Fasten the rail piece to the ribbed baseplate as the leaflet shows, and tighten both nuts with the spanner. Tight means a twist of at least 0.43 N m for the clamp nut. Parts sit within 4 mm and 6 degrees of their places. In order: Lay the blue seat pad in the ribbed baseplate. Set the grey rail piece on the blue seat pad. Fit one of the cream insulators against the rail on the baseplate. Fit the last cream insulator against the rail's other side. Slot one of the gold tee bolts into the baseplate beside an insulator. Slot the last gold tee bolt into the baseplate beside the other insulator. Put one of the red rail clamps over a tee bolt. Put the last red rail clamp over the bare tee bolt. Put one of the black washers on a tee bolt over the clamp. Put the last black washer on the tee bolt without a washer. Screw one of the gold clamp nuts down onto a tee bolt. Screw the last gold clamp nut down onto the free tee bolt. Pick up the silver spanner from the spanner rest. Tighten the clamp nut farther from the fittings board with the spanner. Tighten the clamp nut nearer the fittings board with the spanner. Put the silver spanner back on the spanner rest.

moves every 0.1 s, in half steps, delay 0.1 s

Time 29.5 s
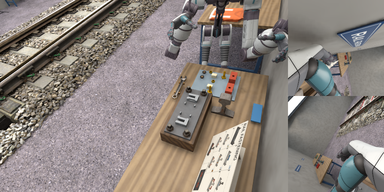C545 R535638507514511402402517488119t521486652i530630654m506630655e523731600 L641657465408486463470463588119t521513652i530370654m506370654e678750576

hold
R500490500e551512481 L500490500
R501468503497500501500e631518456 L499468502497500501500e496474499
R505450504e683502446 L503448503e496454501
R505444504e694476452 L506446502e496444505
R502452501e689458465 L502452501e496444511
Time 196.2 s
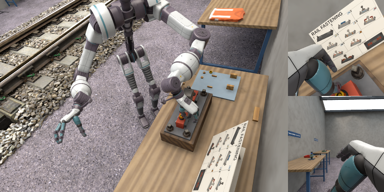C545 R359710391514560422439443445119t521486652i530630654m506630655e326724551 L528729415500600500415500553016t519465652i522412655m509445593e564667528

L468500512t503508501
L475500523t500509501
L480500535t498508501
L480500540t496507501
L489500526t496504501
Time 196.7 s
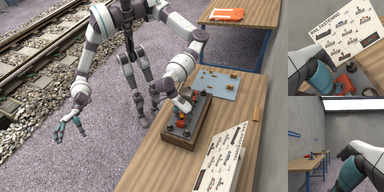C545 R358710391514560422438443445119t521486652i530630654m506630655e326724551 L520729418500600500415500552023t526472653i522412655m509445593e563669528

L495500509t497499500
Le501492498
Lt499497499
hold
L504500501t500499500
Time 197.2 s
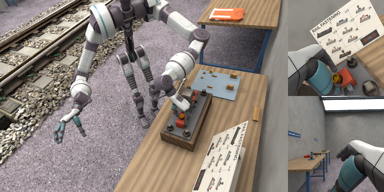C545 R359710391514560422438443445119t521486652i530630654m506630655e326724551 L519729422500600500415501553025t522473653i522412655m509445593e564669529

L523498501
L540498501
L544500500
L537502496
L530502487t501493499
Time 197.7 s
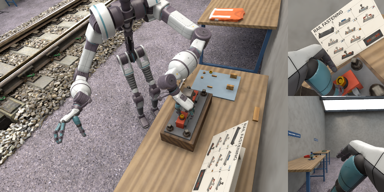C545 R358710391514560422438443445119t521486652i530630654m506630655e326724551 L525729422500600500415500553029t520478654i522412655m509445593e567668532

L523502476t503491499
L510500470t505491499e490490486
L498500468t505493499
L484500471t505497500
L474500478t505500501
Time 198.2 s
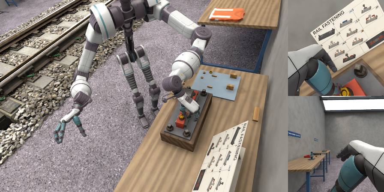C545 R359710391514560422439443445119t521486652i530630654m506630655e326724550 L530729417500600500415500553019t520468652i522412655m509445593e566667530

L470500490t504503501
L468500500t502504501
L475500512t500504501
L480500521t498505501
L490502528t496506501e515500511
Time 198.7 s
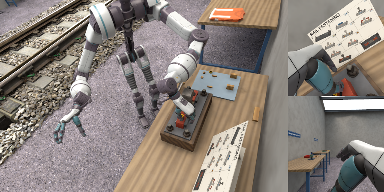C545 R358710391514560422438443445119t521486652i530630654m506630655e326724551 L523729415500600500415500552019t527467653i522412655m509445593e562668527

L502502532t495506500
L513502530t494506500
L524502523t491504500
L534500512t491499499
L535500501t494496499
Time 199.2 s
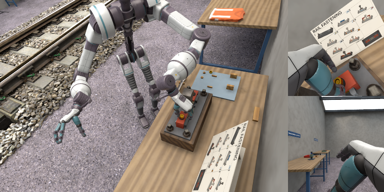C545 R358710391514560422438443445119t521486652i530630654m506630655e326724551 L523729421500600500415501552030t523478654i522412655m509445593e566668531

L530502487t497493499
L523502476t500493499
L510500472t503492499
L500500470t505493500e483490482
L486500472t506496500
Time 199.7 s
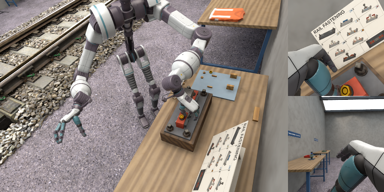C545 R359710391514560422439443445119t521486652i530630654m506630655e326724550 L530729418500600500415500553024t515473652i522412655m509445593e567668531

L476500477t507499501
L470502490
L468500502t503503501
L472498514t501504501
L477500524t500507501
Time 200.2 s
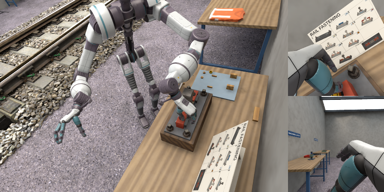C545 R358710390514560422438443445119t521486652i530630654m506630655e326724551 L524729414500600500415500553017t524466653i522412655m509445593e562667527

L480502535t498507501
L482502540t496507501e516504514
L488502528t495505500
Lt497502500
L500500500t499499500
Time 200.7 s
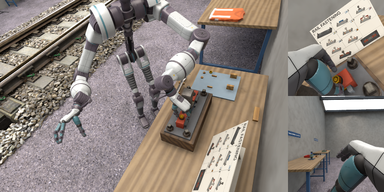C545 R359710391514560422439443445119t521486652i530630654m506630655e326724551 L519729422501600499415501553025t522474654i522412655m509445593e564669529

Lt500498500
L500500500500496500500
L499498504500470500500
L497498508500442500500e450514468
L496500505502428501500e436512459
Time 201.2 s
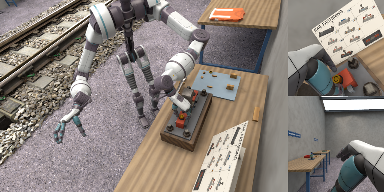C545 R359710391514560422439443445119t521486652i530630654m506630655e326724550 L519729422500600500410500544025t522473654i522412655m509445593e562670528

L497500501502424501500e438488453
L497500501503424499500e442464448
L499496502501430496500t500497500i500502500e447454450
L499498502501456498500t500494500i501505500
Lt500494500
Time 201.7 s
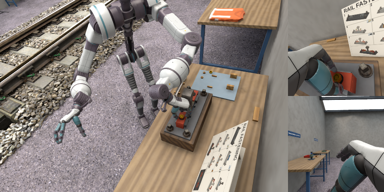C545 R359710391514560422438443445119t521486652i530630654m506630655e326724550 L519729423500600500402500479024t522473654i522412655m509445593e547666517

Lt500494500i501505500
Lt500495500i500505500
Lt500495500i500505500
Lt499500499i500505500
Li501505500
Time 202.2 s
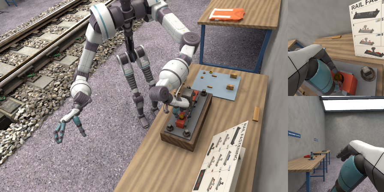C545 R359710391514560422438443445119t521486652i530630654m506630655e326724550 L519729423500600500404500472012t522465654i523420655m509445593e546665515

Lt500494499i501504499m500500499
Lt501485497i501509497m500500496
L501500498500508500500t501483496i501511496e507484498
L501500496500544500500m500500496e541454510
L503498499500582500500t502485496i502513496m500500496
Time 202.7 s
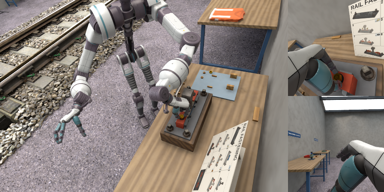C545 R359710391514560422438443445119t521486652i530630654m506630655e326724551 L519729423500600500403500474009t521463653i523422655m509445590e546664515

L504500501500600500500t503485496i502515496m500500496e592456546
L502500501499604502500t504483495i503517495m500500496
L501500498499606502500t504482495i503518495m500500496
L501500498499606502500m500500496
L501500498499606502500m500500496
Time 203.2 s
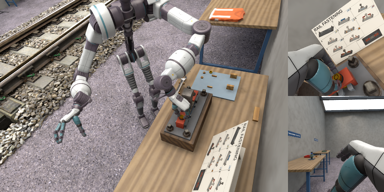C545 R359710391514560422439443445119t521486652i530630654m506630655e326724551 L519729422501600501418500558008t520462653i524422655m509445584e568653527

L501500498499604504500t504481495m500500496e567480563
L500500500499594504500
L499500497499582504500e536478536
L499500497499574504500
L498500499499564504500
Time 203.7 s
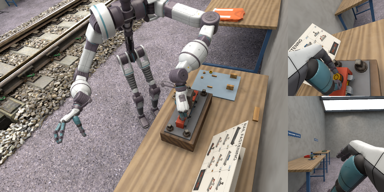C545 R359710391514560422439443445119t521486652i530630654m506630655e326724551 L519729422502600501494499600008t521462653i524423655m509445579e582647540

L498500499499558504500e507484504
L499502497499554502500
L499500497499554502500
L496500499499554502500
L496500499499554502500
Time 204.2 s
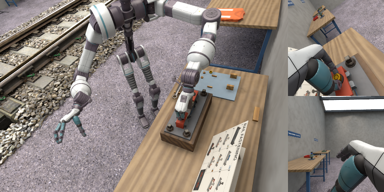C545 R359710391514560422439443445119t521486652i530630654m506630655e326724550 L519729422501600500548500588008t521462653i524423655m509445579e584645541

L496500499501554503500e479564493
L496500499502558501500t505481494i502516494m500499500e467582487
L496500501502568501500
L496502501502578501500
L496502501500588500500
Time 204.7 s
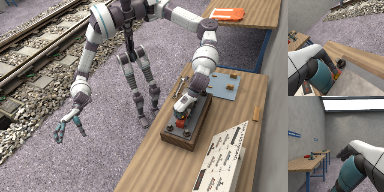C545 R359710391514560422439443445119t521486652i530630654m506630655e326724550 L518729422500600499586500550008t522462653i523423654m509444579e577659538

L496500501501596498500
L495500502503602497500e388480407
L495502502503602497500t501483495i502515495
L495500502503574499500t501492498i501507498
L497498503505532498500t499500500i500499500
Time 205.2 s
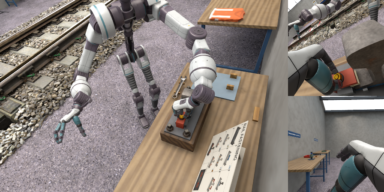C545 R359710391514560422438443445119t521486652i530630654m506630655e326724550 L518729422499600498594500465009t523462653i523422654m509444579e553659518

L499500504503508497500t499500500
L499500502t499500500
Li500499500
Lt500501500i500498500
Lt499505499i499494500m500501502
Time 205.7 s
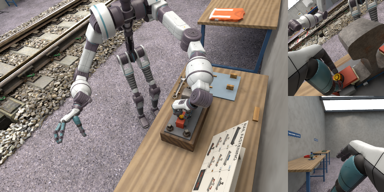C545 R359710391514560422439443445119t521486652i530630654m506630655e326724551 L518729422499600499587500452012t523465654i523421654m509444579e547658514

Lt499507499i499493500m500501507
Lt498507499m500502509
Lt499503500m500501509
Lm499500507
Lm500500503
